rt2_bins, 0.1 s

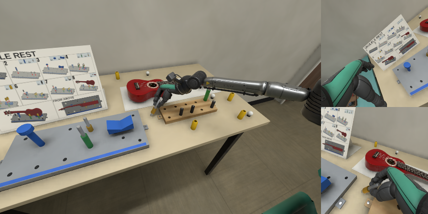R 568 -190 59, -7 46 -89, 99 11 -2, 2, tips 14 38 124, 25 57 126, 6 53 124, -9 40 58, -21 40 53. L 448 419 325, 0 -1 -100, -100 0 0, 96, tips 15 12 123, 21 -106 124, 4 -106 125, -13 -107 122, -28 -104 102. Base. Head -20 36. Camera 140 -30 471, 68 -28 -68, -34 -94 5

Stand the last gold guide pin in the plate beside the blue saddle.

0 128 128 135 128 128 128 255 128 128 128 128 128 128 128 128 128 128 128 128 128 128 128 128 128 128 128 128 128 0 128 128 128 128 128 128 128 128 128 128 128 128 128 128 128 128 128 128 128 128
